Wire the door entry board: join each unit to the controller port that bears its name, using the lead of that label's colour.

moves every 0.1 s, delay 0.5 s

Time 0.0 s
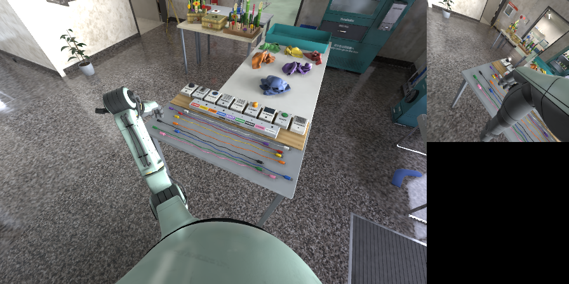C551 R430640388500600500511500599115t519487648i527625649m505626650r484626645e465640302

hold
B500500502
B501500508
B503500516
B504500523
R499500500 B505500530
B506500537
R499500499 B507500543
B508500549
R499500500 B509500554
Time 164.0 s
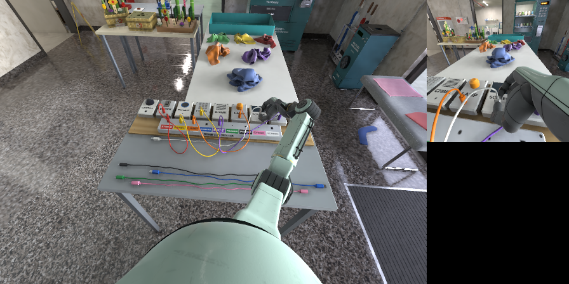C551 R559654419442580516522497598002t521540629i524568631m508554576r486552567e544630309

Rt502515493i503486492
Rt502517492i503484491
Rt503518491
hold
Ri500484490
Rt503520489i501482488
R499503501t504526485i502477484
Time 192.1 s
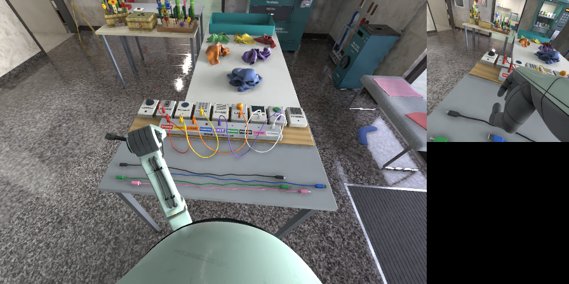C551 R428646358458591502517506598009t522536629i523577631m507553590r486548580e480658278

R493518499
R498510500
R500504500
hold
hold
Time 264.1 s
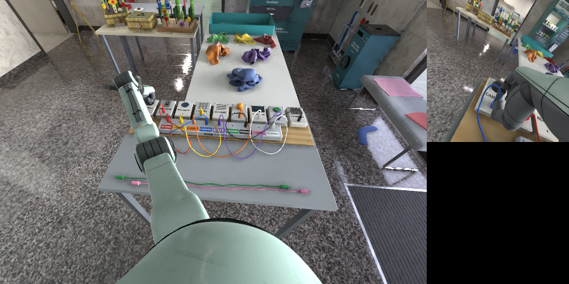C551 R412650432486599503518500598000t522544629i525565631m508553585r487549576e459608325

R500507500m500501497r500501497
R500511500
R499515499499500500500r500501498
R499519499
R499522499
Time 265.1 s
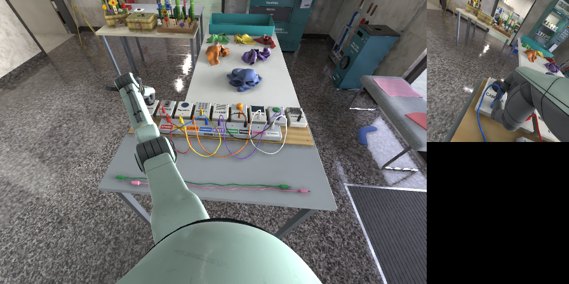C551 R411652433485599504518499598000t522544628i526565631m508554576r486551567e458608325

R500502500500500501500r500501500
R500501500t501511495i501491494m500499503r500500503
R500501500t501501499i500503498m500500507r500497507
Rt500494500i498511499m500499512r500499508
Rt500492501i498512500r500499507
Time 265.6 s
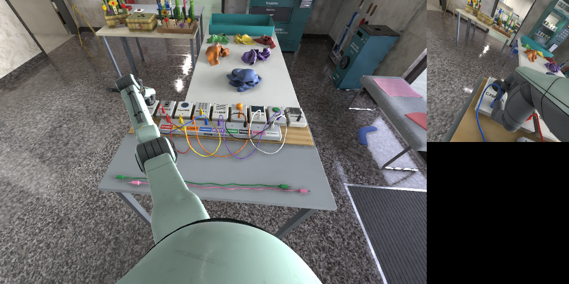C551 R411652433484599504518499598000t522543628i526564631m508554576r486551567e459609325

R500500501t500491501r500499506
Rt500493501m500500502
Rt500499500i500500501
Ri500499500
Rt500502500
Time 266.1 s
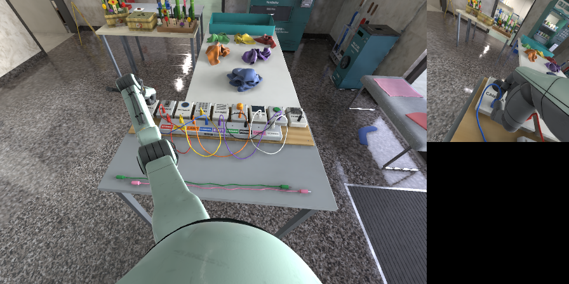C551 R412652433483599504518499598004t522540628i524574630m508552587r487550576e460610324

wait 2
R508497498
R516491496
R521477495
R522462494
R519455492500500502500
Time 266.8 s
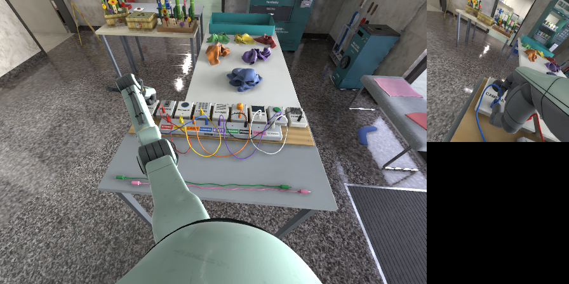C551 R412652433483599504518499598009t522536629i523576631m508552589r487548580e460610324

R514456489500500504500
R509468479500500505500
R505481468500500505500
R501492459500500504500
R498499453500500505500
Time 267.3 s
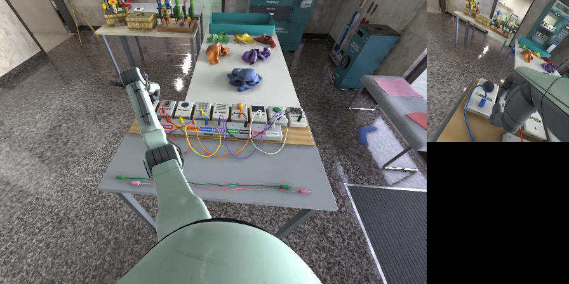C551 R421640430483598505518498598009t522536629i523576631m508552589r487548580e464615323

R496506450499500505500
R495509450499499505500
R493512450500499506500
R493513450500500506500
R493514450499500505500
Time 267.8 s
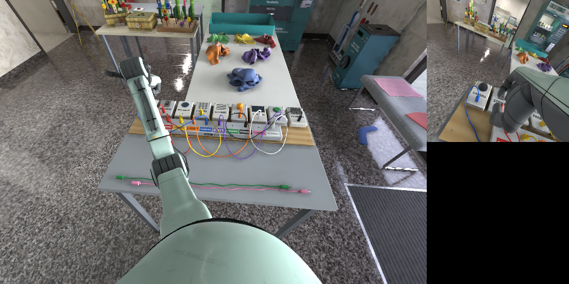C551 R424627414474596507519498598009t522536629i523576631m508552589r487548580e467628315

R494514451499500505500
R493515451500499506500
R493516451500499506500
R493517452500500505500
R492520453500500505500
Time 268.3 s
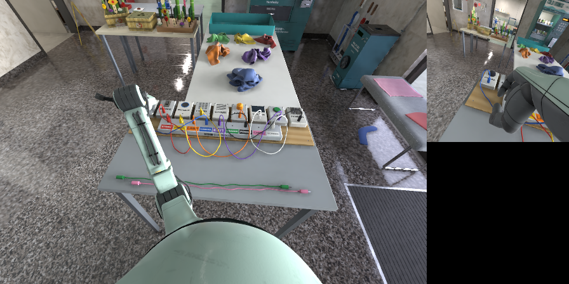C551 R421632386463593509519498598009t522536629i523576631m508552589r487548580e470645297

R492524455500499506500
R492528458500499506500
R492531465500500505500
R492533474
R494530484499500501500
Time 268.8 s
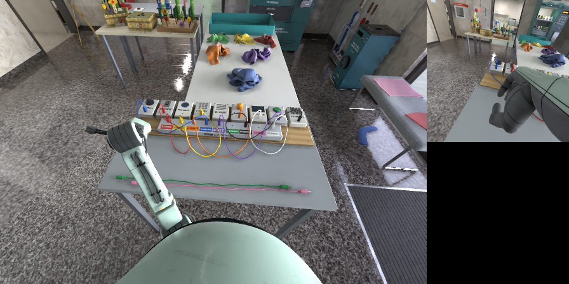C551 R417641359454588510519498598009t522536629i523576631m508552589r487548580e477658275

R496523493
R498514498
R499507500
hold
R500501500
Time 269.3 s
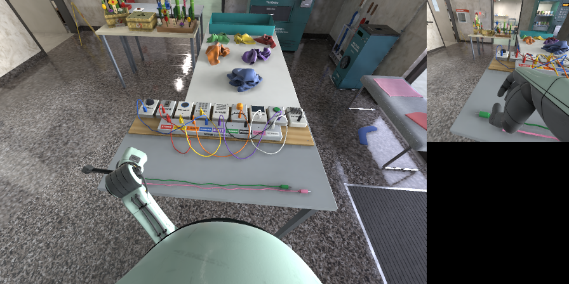C551 R412657340447584511519499598009t522536629i523576631m508552589r487548580e489665255

hold
hold
hold
hold
R494503501
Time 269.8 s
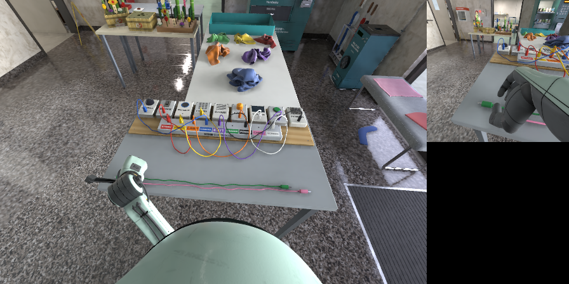C551 R411663339447584510519500598009t522536629i523576631m508552589r487548580e491666253

R488507501
R486509502
R487510502
R491512501
R496512501
R499508500
hold
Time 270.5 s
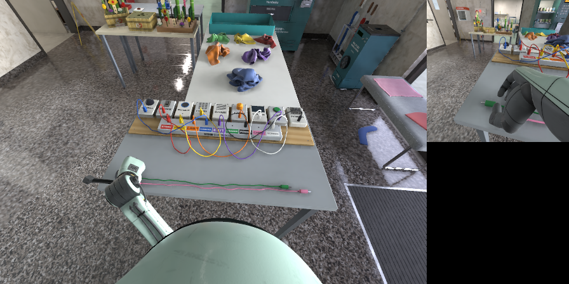C551 R407665340447584510519500598009t522536629i523576631m508552589r487548580e489665254

R500502500
Ri500498500
Rt500503500i501495500
hold
Rt500504500i501495500
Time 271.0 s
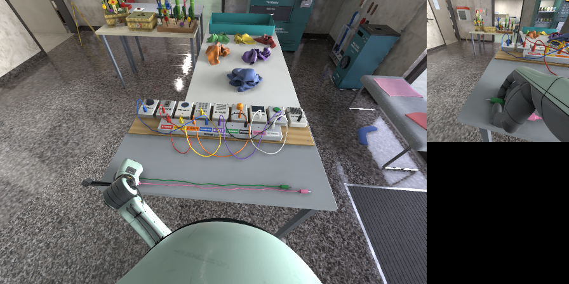C551 R404670340447584510519500598009t522536628i523576631m508552589r487548580e489665254

Ri501495500
Ri500495500
Rt500500499i500498499
Rt500503499i500495498m500500498r500501498
Rt500505498i501494497m500500496r500500496
hold
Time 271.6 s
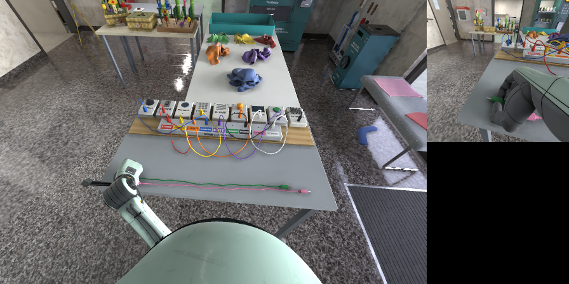C551 R404670340447584510519500598002t523540629i525570631m508552589r487548580e489665254

Rt500506498m500500496r500500497
R500502500500500501500m500500496r500500497
Rm500500496r500500497
Rm500500496r500501497
R501500500t500507498i501493497m500500496r500501497
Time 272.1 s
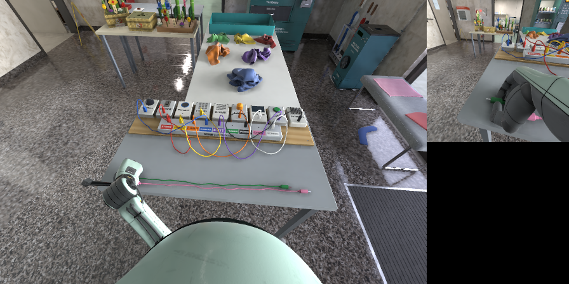C551 R404670340447584510519500598001t522540628i525567631m508553586r486548576e489665254

R505494501500499499500t501512495i502488494m500501497r500501497
R511485503502498497500t502514494i503487493m500501498r500501497
R521476508505495493500t501510496i502491495m500501498
R530471514507492489500t501507497i501493496m500501498r500501498
R536471518508491487500t501508496i500492495r500501498
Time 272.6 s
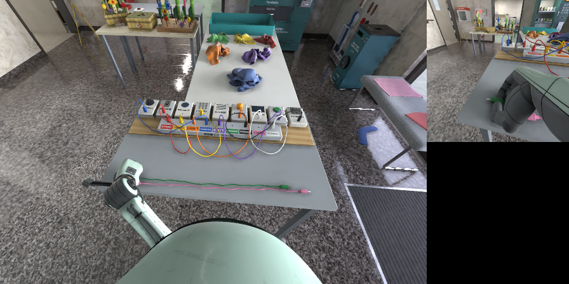C551 R404670340446584510519500598001t522540628i524568631m508553579r486549572e489666254

R538475520509491486500t501510496i501490495r500501499
R538478522509491486500t502512495i502489494
R539480523509491486500t502513494i502488493
R540482523509491486500t502515493i502486492
R539483523509491486500t502516492i502485491
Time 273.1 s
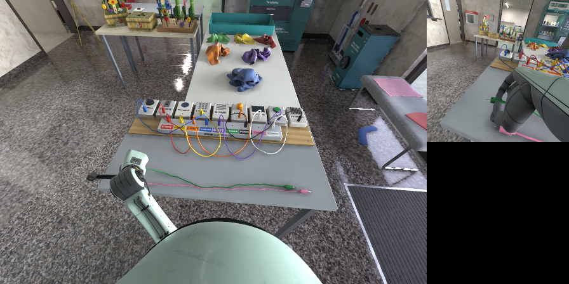C551 R418657346458590514507488599001t522540629i525567631m508554576r486551568e489665258

R539483523509491487500
R540484523508491487500
R540484523509491486500
R539483523509491486500
R539484523509491486500
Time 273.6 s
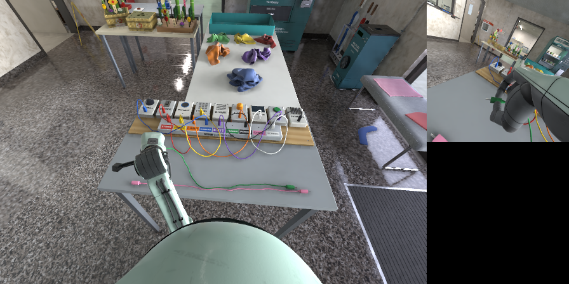C551 R441646359480595524483472595001t522541629i527567631m508554576r486551567e490664265

R540484523509491486500
R540484523509491487500
R540485523509491487500
R540485522509492486500
R540485522509492486500
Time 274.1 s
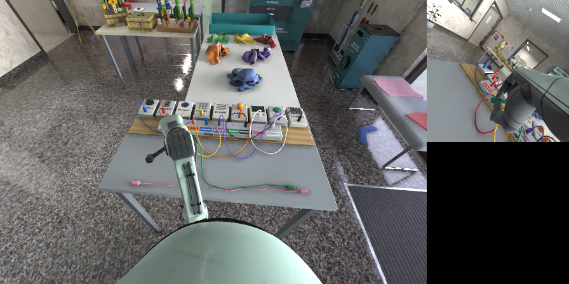C551 R464637373499592538459465584001t522541629i525567631m508554576r486551567e494661275

R541485523509491486500
R541486523509491487500
R542490524509491487500
R542495524509491486500
R541504523509491486500
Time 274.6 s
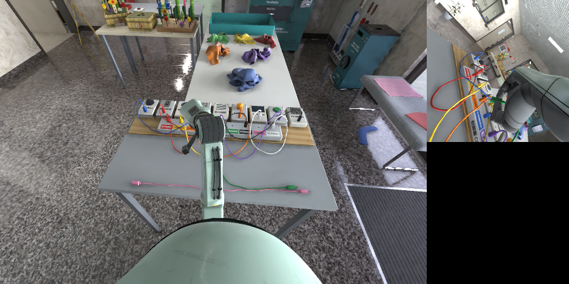C551 R487628386514583554436466569001t522541629i525567631m508554576r486551567e502658285

R539515522509491487500
R534528518509491487500
R526539513509491487500
R516543508507493489500
R508539504504496493500
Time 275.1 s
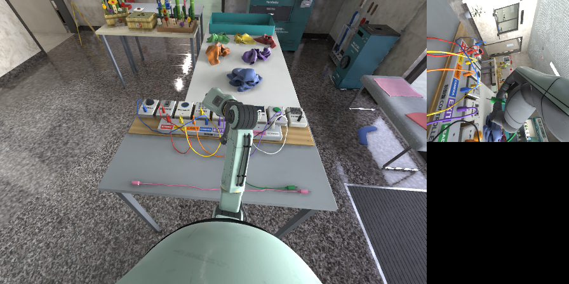C551 R511624400522567571417475550001t522541629i525567631m508554576r486551567e513654291

R503530501502498497500
R501520500t502513494i503487493m500500499
R500511500500500499500t501511496i502490495r500501499
R499505500t502512494i501488493
Rt502515493i500486492
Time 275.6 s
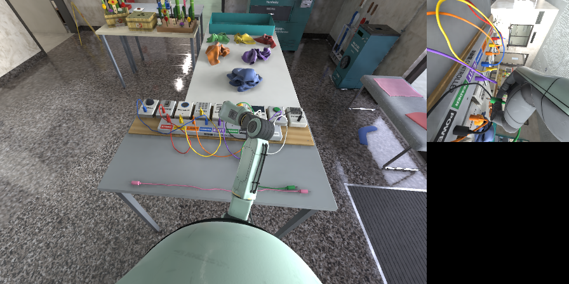C551 R524643407523552582407487535001t522541629i525567631m508554576r486551567e516657283

R499501501t502516492i502485491
Rt501512495i502489494
Rt501509497i502492496
hold
hold
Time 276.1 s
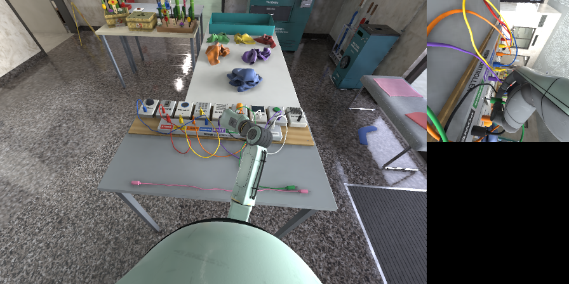C551 R524649407523552583407488534001t522540629i525567631m508554575r486552567e515659281

Rt501509496r500499501
R500501500t502511495i501489494m500500501
R501503500t502509496i501491496
R501505501
R501506501501501500500t501509496i502491495
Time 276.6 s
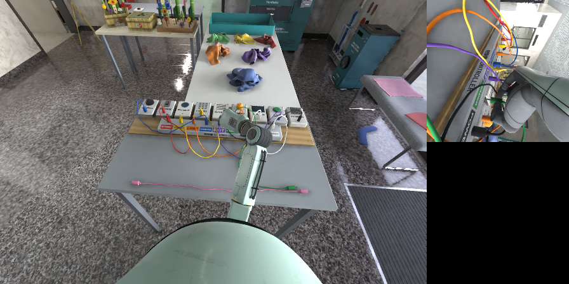C551 R524649408523552582407488534001t522540629i525567631m508554575r486552567e515659281

R500506500t501511495i501490494
R499505500t502512494i502489493
R499504500t502514493i503487492
R500503500t502516493i503486492
Rt502517491i501484490
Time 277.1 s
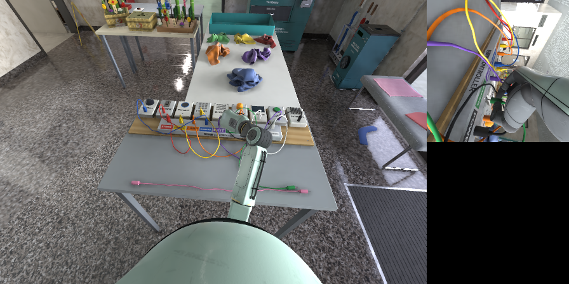C551 R524650408524551583407488534001t522540629i525567632m508554576r486551567e515659280

Rt503518491i501483490
Rt503518491
hold
hold
hold
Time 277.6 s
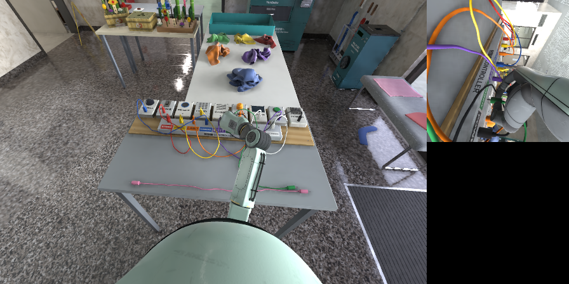C551 R524652408524551583407487534001t521541629i526567632m508554576r486551567e515659279

R500504500t503521489i504481487
R500507499500500501500t505526485i506476483
R501507499t505527484i506475482
R501505500
R500508500500500501500
R501512500
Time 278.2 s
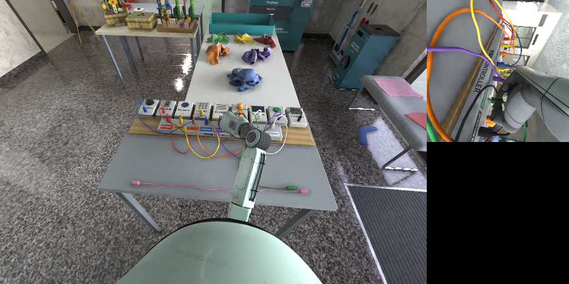C551 R524652408524551583407488534001t521541629i524567632m508554576r486551567e514659279

R501515500500500501500
R501516501500500502500
R501514501
R501514501
hold
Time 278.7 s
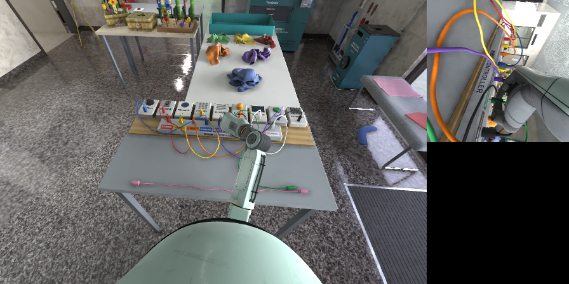C551 R524654408523550583407486534000t520542629i524567632m508554576r486551567e514660278

hold
R500506501
R500500500500500500500
R500499500t506519490i504481487m500499503r500499503
Rt504506496i501496494m500498509r500499506
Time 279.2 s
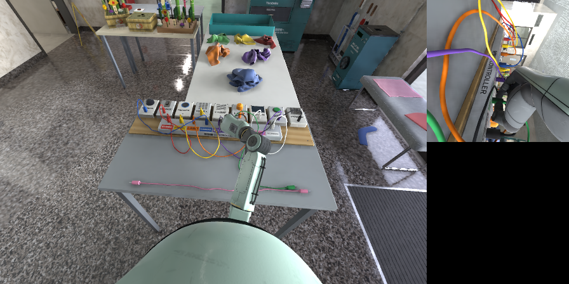C551 R525655408522550584407483534000t519542628i524568632m508554576r486551567e514660278

Rt502496500i499508498m499501509r500496509
Rt502494500i499509499m499499509r500497508
Ri499509500m500499506r500499506
Ri499506500
Ri499504500m500500501
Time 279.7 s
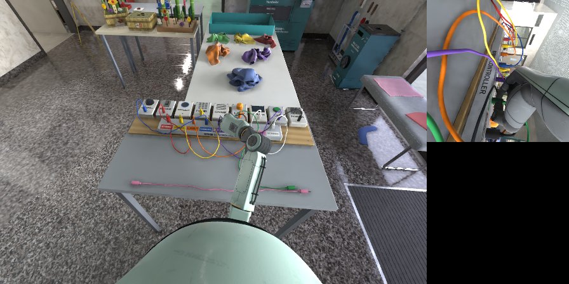C551 R524655407522550584407484534000t520542629i525568632m508553580r486550571e514660277

Rt500501500i499503501
Rt500501500
Ri500501501
Ri500500501
hold
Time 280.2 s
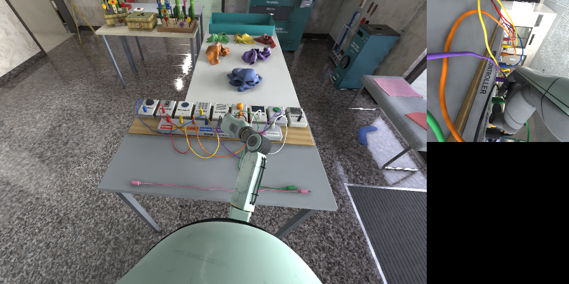C551 R524655407522550584407483534010t522536629i523579630m508552589r486548580e514660276

Ri500499500
R499500499497500501500i500499500
R499498497493500502500i500499500
R498495494488500503500i500499500
R497493491484500504500
R497487489484500504500
R496480487487501503500
R496466486491505501500
R497457484494509499500
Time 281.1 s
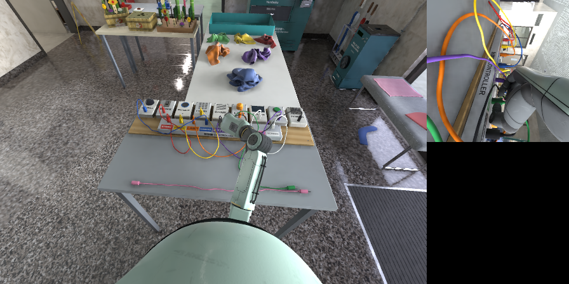C551 R524654406520556580408484535008t522537629i523577631m508552589r486548580e515659280

R505464476495512498500
R515479468495514498500
R525493463495515498500
R530503461496515499500
R531509461496515499500
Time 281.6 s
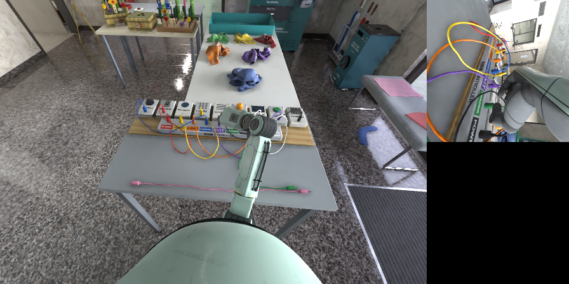C551 R522643398521574564410489543008t522537629i523576631m508552589r486548580e517654289

R531512461495515498500
R531513461494515498500
R532513461495515499500
R532513462495515500500
R532514462495515499500
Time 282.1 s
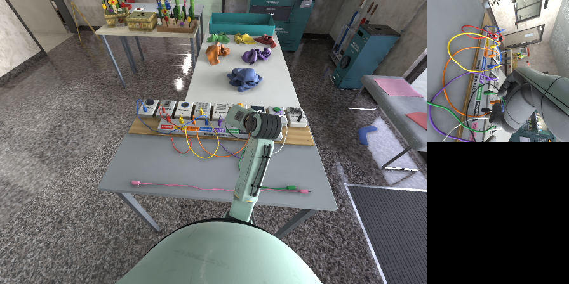C551 R534636378539578550425495566008t522537629i523576631m508552589r486548580e518658282

R532515462495515499500
R532515462495515500500
R532516463495516500500
R532518464495515500500
R529520468496514500500
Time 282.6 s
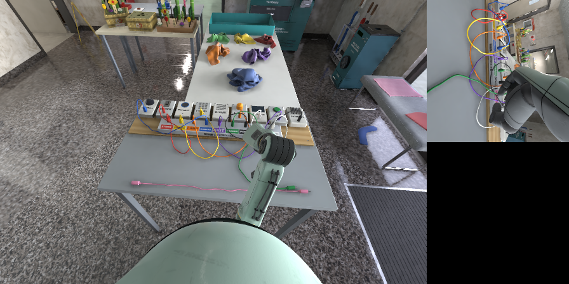C551 R552643356551581530446502584008t522537629i523576631m508552589r486548580e517662269

R524520474496512500500
R517518483497507500500
R510515491
R504509496
R501504498
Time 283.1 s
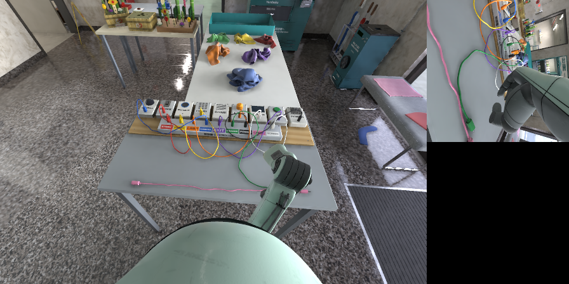C551 R570652335555583508472509596008t522537629i523576631m508552589r486548580e515665259

hold
R501501500
hold
hold
hold
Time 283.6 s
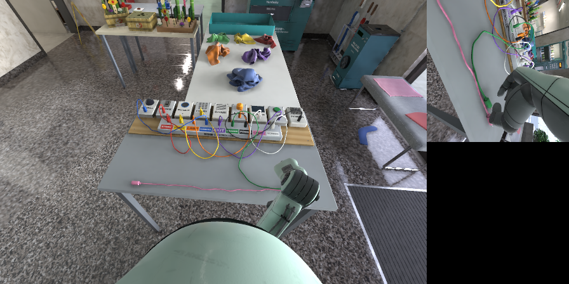C551 R576659328555583501480512597008t522537629i523576631m508552589r486548580e513666254

R500503500501500493500
R501507501502500487500
R500508501502499484500
R501507500502499483500
R501508501502500484500
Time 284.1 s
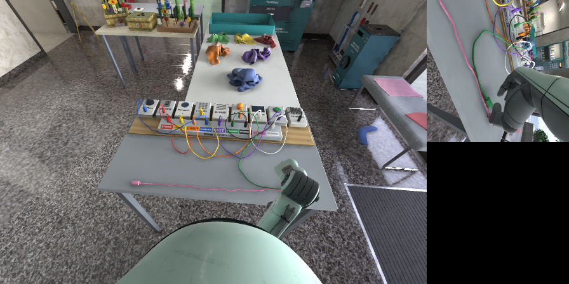C551 R576660328556583501480512597008t522537629i523576631m508552589r486548580e512666254

R501509501502500485500
R500510500501499491500
R500510500
R500507503500500499500
R500503507
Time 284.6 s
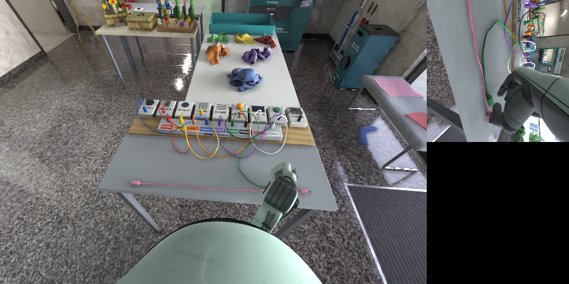C551 R578663328576564503484514598008t522537629i523576631m508552589r486548580e500667241

R499500508
R499499508
R499500507
R499501507
R499500508
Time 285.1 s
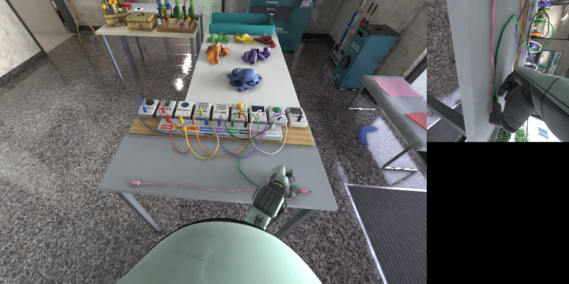C551 R578667330582558504485515598008t522537629i523576631m508552589r486548580e497667236

R499500508501500500500
R499502507506500501500
R500503506512500501500
R500502506514500501500
R499501506512499501500
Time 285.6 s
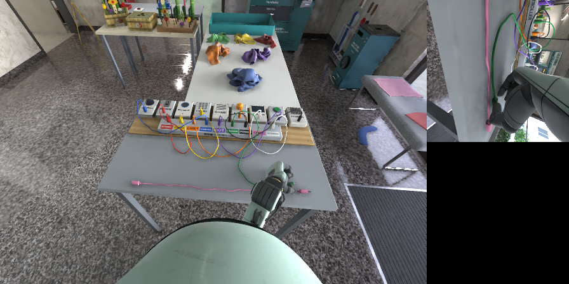C551 R578666334582558504485514598009t522537629i523576631m508552589r486548580e500667239

R499501504507499501500
hold
hold
Ri500498500
Rt501504500i501495500
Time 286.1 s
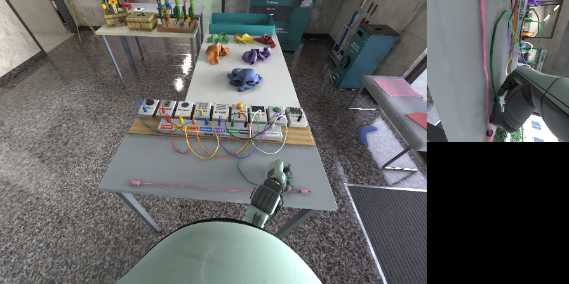C551 R578667339580558515485496599009t522537629i523576631m508552589r486548580e496666234

Ri501495500
Ri501494500
Rt500502500i500495500
Rt500498500i500498499
Rt501502498i501496497m500500498r500500498
Rt501505497i501494496m500500496r500500496
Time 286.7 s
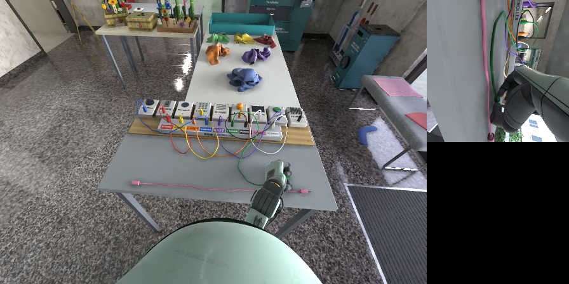C551 R578668339580558516484494599004t522539629i524572631m508552589r486548580e496666234

Rt501503498i501497498
Rt500503499i500496499m500500496r500500496
Rm500500496r500500497
Rt500503500m500500496r500500497
Rm500500496r500501497
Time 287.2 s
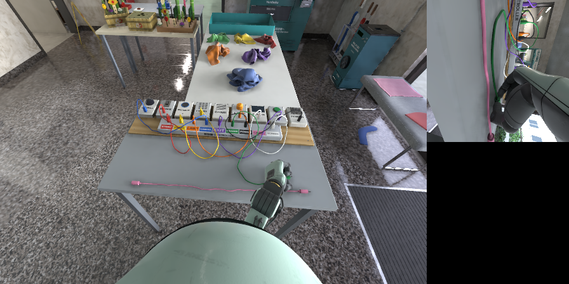C551 R577668339580558516484494599002t522540628i525569630m508552587r486548578e496666234

R500499500t501504499i501495498m500500496r500501497
R495493500t501506498i502493497r500501497
R488485501500500502500m500501497
R475478503498499507500t500508497i501492496r500501498
R463475506496498511500m500501498
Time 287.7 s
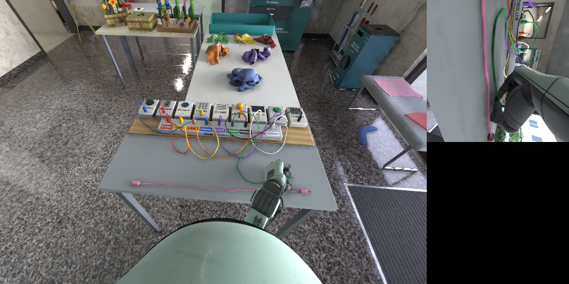C551 R577668339580558516484494599001t522540628i524569631m508552581r486549572e496666234

R456478508496498513500t501509497i501491495r500502499
R454483509496498513500t501511496i502489494
R453486510495497514500t502512495i503487493r500501499
R452488510495497514500t502514494i503486492
R452489510495498514500t502515493i503484490
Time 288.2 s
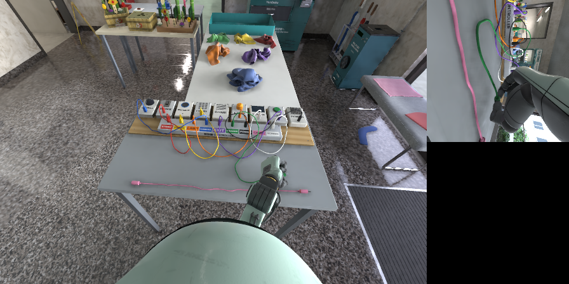C551 R566659340574565516483495598001t522541628i524568631m508553576r486550568e499667238

R451491511496498514500t502516492
R451492511497497514500
R451492510499496513500
R452491510501497513500
R452492510503497513500
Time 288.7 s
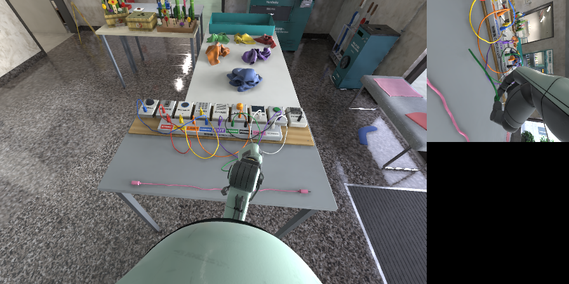C551 R539652345555582513480499598001t523541628i525568632m508554576r486552567e504666253

R452492510503496514500
R452492511503496515500
R453493515501496516500
R454493519499495516500
R457494524497495516500
